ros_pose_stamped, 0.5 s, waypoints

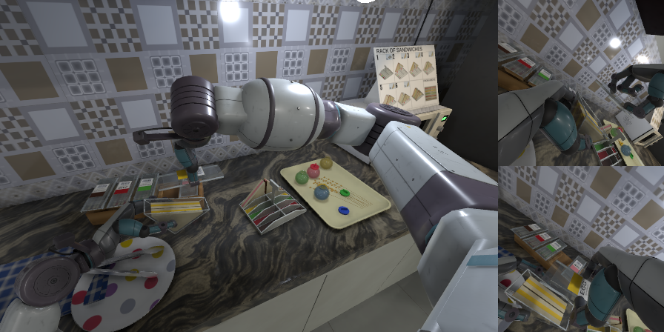R 635 -167 255, 0 0 -100, 98 -18 0, 26, tips 25 26 134, 25 89 135, 9 56 79. L 618 -79 164, -20 -95 -25, -98 21 0, 52, tips 23 -23 153, 30 -95 155, 6 -95 154. Base. Head -34 35. Camera 174 -49 596, 68 -46 -57, -56 -83 0
right_pose: {position: {x: 0.6350, y: -0.1670, z: 0.2547}, orientation: {x: -0.769, y: -0.640, z: 0.001, w: 0.000}}
right_gripper: {position: 0.0263}
right_thumb: {thumb_x: 0.0246, thumb_y: 0.0258, thumb_z: 0.1338}
right_index: {index_x: 0.0248, index_y: 0.0894, index_z: 0.1350}
right_middle: {middle_x: 0.0088, middle_y: 0.0556, middle_z: 0.0787}
left_pose: {position: {x: 0.6175, y: -0.0787, z: 0.1640}, orientation: {x: 0.499, y: -0.615, z: 0.384, w: 0.475}}
left_gripper: {position: 0.0515}
left_thumb: {thumb_x: 0.0230, thumb_y: -0.0232, thumb_z: 0.1530}
left_index: {index_x: 0.0302, index_y: -0.0949, index_z: 0.1545}
left_middle: {middle_x: 0.0058, middle_y: -0.0953, middle_z: 0.1541}
base: {forward: 0.0000, left: 0.0000, turn_left: 0.000}
head: {pan: -0.598, tilt: 0.607}

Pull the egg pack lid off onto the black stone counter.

right_pose: {position: {x: 0.7079, y: -0.2688, z: 0.2521}, orientation: {x: -0.780, y: -0.624, z: -0.037, w: 0.032}}
right_gripper: {position: 0.0111}
right_thumb: {thumb_x: 0.0263, thumb_y: 0.0462, thumb_z: 0.1265}
right_index: {index_x: 0.0280, index_y: 0.0695, index_z: 0.1273}
right_middle: {middle_x: 0.0088, middle_y: 0.0548, middle_z: 0.0793}
left_pose: {position: {x: 0.6221, y: -0.0689, z: 0.1581}, orientation: {x: 0.563, y: -0.692, z: 0.280, w: 0.354}}
left_gripper: {position: 0.0376}
left_thumb: {thumb_x: 0.0261, thumb_y: -0.0607, thumb_z: 0.1420}
left_index: {index_x: 0.0291, index_y: -0.0689, index_z: 0.1486}
left_middle: {middle_x: 0.0066, middle_y: -0.0829, middle_z: 0.1511}
